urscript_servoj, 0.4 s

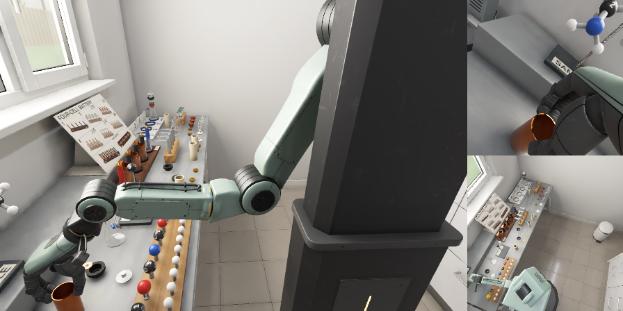R joints -102 22 79 -5 -65 8, -65 639 92, 0 0 -100, -8 100 0, 40, tips 20 26 148, 31 84 150, 7 86 150, -13 51 68. Torso joints 739. Base. Camera -461 267 627, 90 -5 -44, -5 -100 1
servoj([-1.7880, 0.3900, 1.3780, -0.0866, -1.1314, 0.1471])
rq_move(166)
set_thumb([0.020, 0.026, 0.148])
set_index([0.031, 0.084, 0.150])
set_middle([0.007, 0.086, 0.150])
set_ring([-0.013, 0.051, 0.068])
set_torso([0.739])
set_base([0.000, 0.000, 0.0000])

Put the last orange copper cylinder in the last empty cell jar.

servoj([-1.9014, 0.4383, 1.3019, -0.4434, -1.2672, 0.7718])
rq_move(198)
set_thumb([0.021, 0.048, 0.143])
set_index([0.030, 0.073, 0.148])
set_middle([0.007, 0.075, 0.147])
set_base([0.000, 0.000, -0.0002])
